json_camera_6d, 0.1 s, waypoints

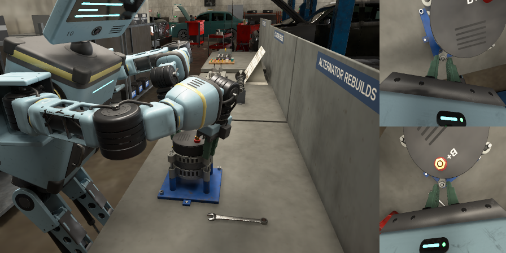R 59 81 844, -14 86 50, 61 -32 73, 19. L -48 30 974, 19 95 26, -60 32 -73, 19. Base. Camera 1397, -2 -92 -38
{"right": {"position": [0.059, 0.081, 0.844], "rotation": [-0.783, -0.404, 0.474, 0.606, -0.320, 0.728], "gripper": 0.019}, "left": {"position": [-0.048, 0.030, 0.974], "rotation": [0.776, 0.014, -0.631, -0.601, 0.318, -0.733], "gripper": 0.019}, "base": [0.000, 0.000, 0.000]}

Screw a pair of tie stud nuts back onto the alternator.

{"right": {"position": [0.060, 0.080, 0.847], "rotation": [-0.964, -0.244, 0.106, 0.196, -0.382, 0.903], "gripper": 0.019}, "left": {"position": [-0.050, 0.030, 0.972], "rotation": [0.956, -0.144, -0.256, -0.187, 0.374, -0.909], "gripper": 0.019}, "base": [0.000, 0.000, 0.000]}
